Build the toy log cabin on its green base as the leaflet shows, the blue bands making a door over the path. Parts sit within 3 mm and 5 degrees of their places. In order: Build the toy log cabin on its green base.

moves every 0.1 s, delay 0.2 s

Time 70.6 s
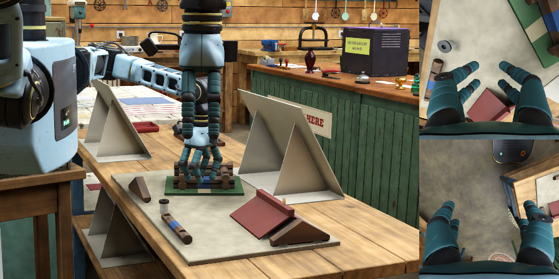C511 R497540487499600500499500600112t519434631i519566631m481566631r481434631e434484444 L494603642500600500565500576032t519524631i519475631m481476631r481525631e427533678

L478502429499525500500
L479501431500523500500
L480501437500521500500
L482501443499518500500
L485501451499515500500e541499481
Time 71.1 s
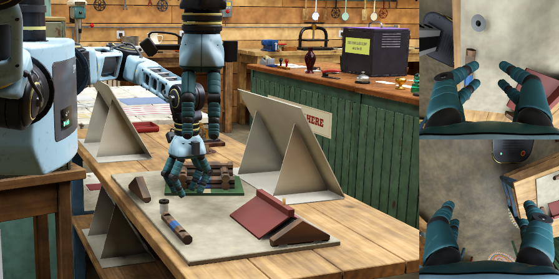C511 R497540487500600500499500600112t519434631i519566631m481566631r481434631e434485444 L486604615500600501586499551032t519524631i519475631m481476631r481525631e440533676

L487501460499511501500e535498483
L491501474499507501500
hold
L497500494
hold
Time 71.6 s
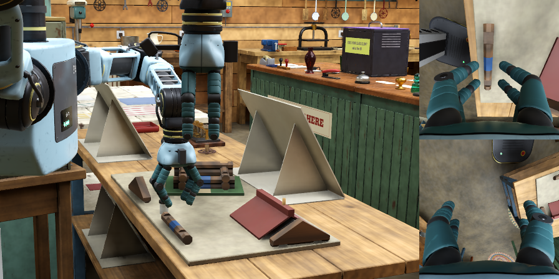C511 R497541487499600500499500600112t519434631i519566631m481566631r481434631e434485444 L482604599500600500593500536032t519524631i519475631m481476631r481525631e455533669

hold
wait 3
L499500501
hold
hold
hold
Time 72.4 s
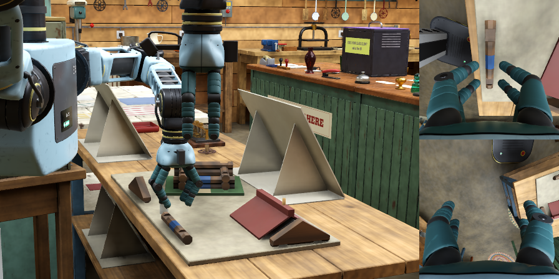C511 R497540487499600500499500600112t519434631i519566631m481566631r481434631e434485444 L481604598500600500594500535032t519524631i519475631m481476631r481525631e456533668

L500511501
L500522502
L500532502
L499535502
L499533501
L499527500
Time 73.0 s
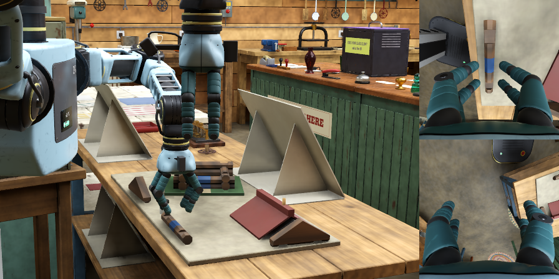C511 R497540487500600500499500600112t519434631i519566631m481566631r481434631e434485444 L481610599499600500594501535032t519524631i519475631m481476631r481525631e456535668

L499518500
hold
hold
hold
hold
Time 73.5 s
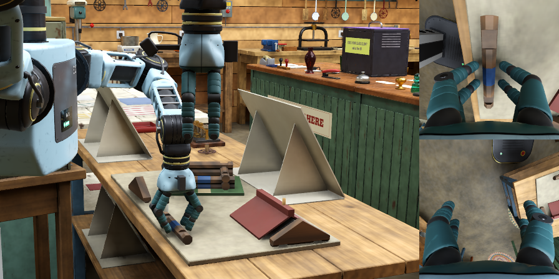C511 R497540487500600500499500600112t519434631i519566631m481566631r481434631e434485444 L481620599499600500594501535032t519524631i519475631m481476631r481525631e458539667

L499500500t500495500i500505500m500506500r500495500
Li500510500m500510500r500490500
Lt500495500m500505500
L499500500t500494500i500504500m500505500r500496500
Lt500499500m500502500
L499499500t500490496i500515494m500517494r500484494
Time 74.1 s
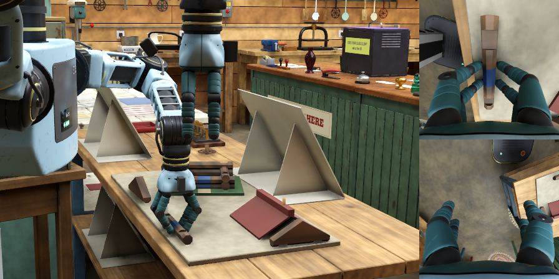C511 R497540487500600500499500600112t519434631i519566631m481566631r481434631e434485444 L481620599500600500594500535021t519519631i519482631m481482631r481518631e458539667

L499490500t500481491i500530485m500530484r500471485
L500480503t500478488i500534480m500534479r500466480
L502470513500496499500t500480490i500532482m500532481r500468482
L503466525500491500500
L506471540500485500500t500479490i500533480m500534480r500467481
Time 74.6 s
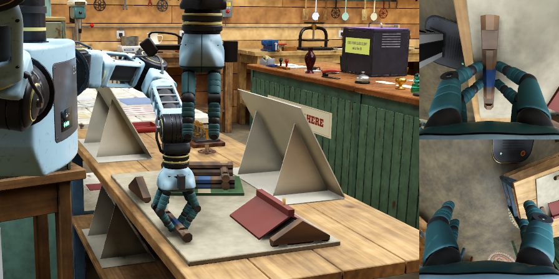C511 R497540487499600500499500600112t519434631i519566631m481566631r481434631e434485444 L481618599500600500594500535016t519516630i519484631m481484631r481516630e457538667

L508480552500480500500t500478489i500535478m500535478r500466479
L509488558500476500500
L509493560501475500500
L509495558501474501500
L509495557501474501500
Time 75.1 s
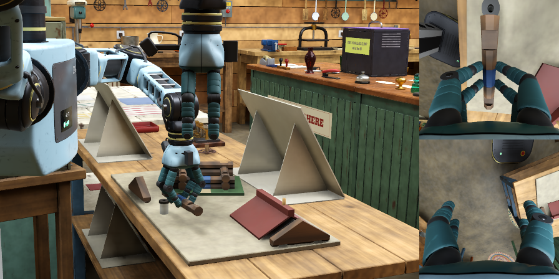C511 R497540487499600500499500600112t519434631i519566631m481566631r481434631e434485444 L484608613500600499585500552015t519516630i519484630m481484631r481516630e442535675

L509495555501474500500
L509495554501475500500
L508495554501475500500
L508495554501475500500
L508495554500474500500
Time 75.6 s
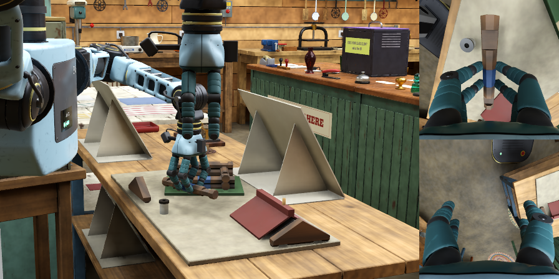C511 R497540487499600500499500600112t519434631i519566631m481566631r481434631e434485444 L488606635500600499563501578015t519516630i519484630m481484631r481516630e427534678

L509495554500474500500
L508495555500474500500
L509495557501475500500
L509495558501475500500
L509495557501477500500
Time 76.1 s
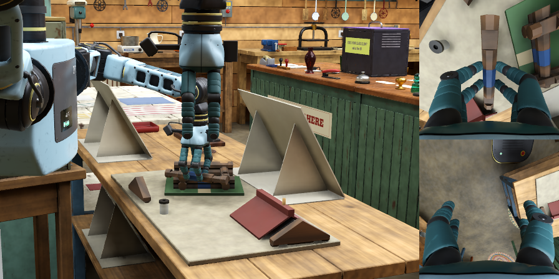C511 R497540487500600500499500600112t519434631i519566631m481566631r481434631e434485444 L492604656499600499533501594015t519516630i519484630m481484631r481516630e420534679

L508495552501479499500
L507497545501483499500
L505504533501488499500
L503509521501492500500
L501509511
